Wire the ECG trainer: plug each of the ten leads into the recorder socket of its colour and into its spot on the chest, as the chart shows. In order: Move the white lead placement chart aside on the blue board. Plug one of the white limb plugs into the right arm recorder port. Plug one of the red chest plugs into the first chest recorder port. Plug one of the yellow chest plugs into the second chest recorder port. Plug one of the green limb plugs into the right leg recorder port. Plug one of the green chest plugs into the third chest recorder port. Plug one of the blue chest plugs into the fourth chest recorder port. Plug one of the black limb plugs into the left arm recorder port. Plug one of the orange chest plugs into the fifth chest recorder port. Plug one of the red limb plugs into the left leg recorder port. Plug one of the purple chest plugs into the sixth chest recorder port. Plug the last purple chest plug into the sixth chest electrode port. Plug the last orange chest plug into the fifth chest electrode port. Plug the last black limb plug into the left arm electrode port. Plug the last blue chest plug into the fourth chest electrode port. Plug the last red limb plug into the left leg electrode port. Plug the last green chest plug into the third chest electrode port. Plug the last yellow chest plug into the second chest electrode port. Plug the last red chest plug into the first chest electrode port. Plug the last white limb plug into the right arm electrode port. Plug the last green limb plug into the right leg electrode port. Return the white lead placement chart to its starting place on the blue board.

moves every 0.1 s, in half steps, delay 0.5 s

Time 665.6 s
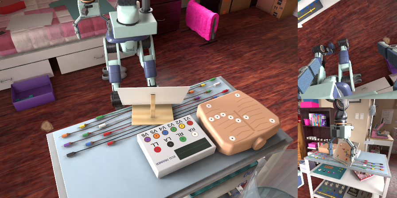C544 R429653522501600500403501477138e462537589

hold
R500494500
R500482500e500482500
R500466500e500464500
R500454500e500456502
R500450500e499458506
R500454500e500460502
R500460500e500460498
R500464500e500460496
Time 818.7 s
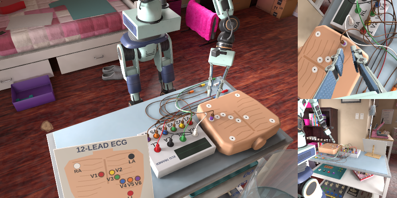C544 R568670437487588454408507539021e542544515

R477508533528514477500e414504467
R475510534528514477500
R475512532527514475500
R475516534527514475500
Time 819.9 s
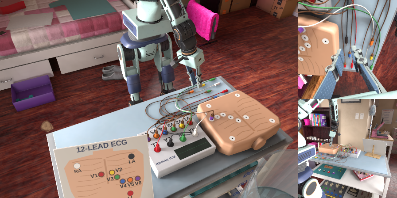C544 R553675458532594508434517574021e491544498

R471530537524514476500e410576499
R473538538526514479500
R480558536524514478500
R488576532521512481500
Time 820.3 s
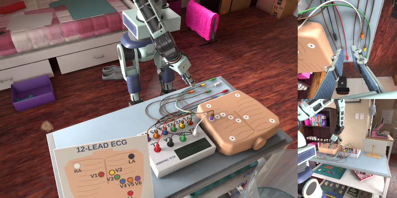C544 R547680466550584521446512583021e473554494

R498572525512506489500
R508558515506502495500
R506532506
hold
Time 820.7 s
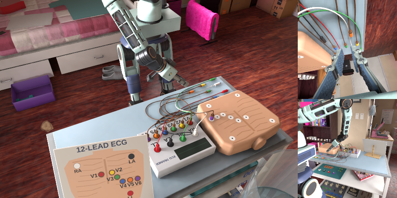C544 R541688474566569529456504590021e454570493

hold
R500500500
R504502499
R517504505499498502500
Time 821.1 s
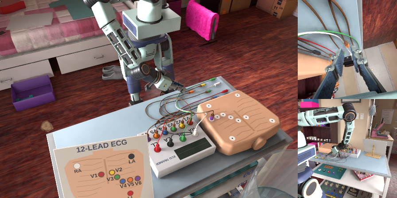C544 R541702479573561532461500592021e447589490

R536508513
R549518518500496500500
R549526518500496500500
R534530513
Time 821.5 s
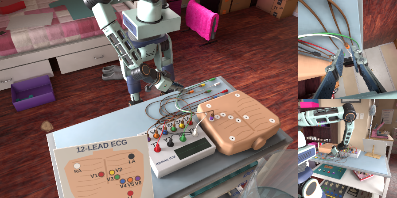C544 R541702478573561531461500592021e447590490

R517528505e505530491
R506518502
R502506501498500499500
R502506501497500501479
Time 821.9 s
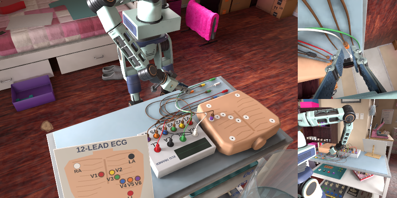C544 R549705481571562533458500591021e451592487

hold
hold
hold
R504506495498500499500
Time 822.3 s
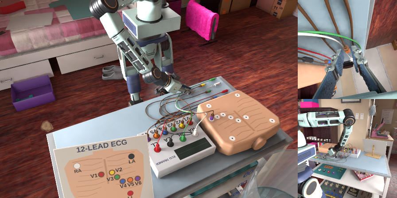C544 R552709483571562534458499591021e454597484

hold
hold
hold
R500478494492498504500
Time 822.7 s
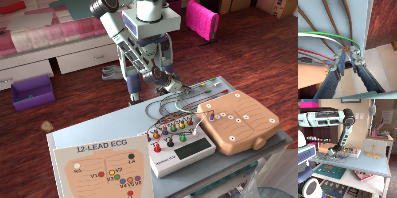C544 R552709483571562534457499590014e454597484

R497448491486496510500
R494420492483490515500
R495406488481488519500
R500412479480484523500
R506430475480482525500
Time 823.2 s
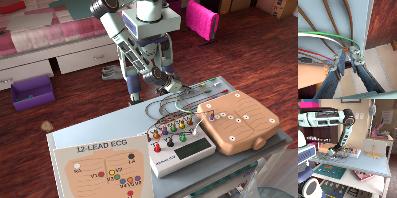C544 R552709483571562534457499590013e454597484

R512444470479482527500
R514456469479484527500e589424530
R516462463479484527500e589438530
R518466464480482525500
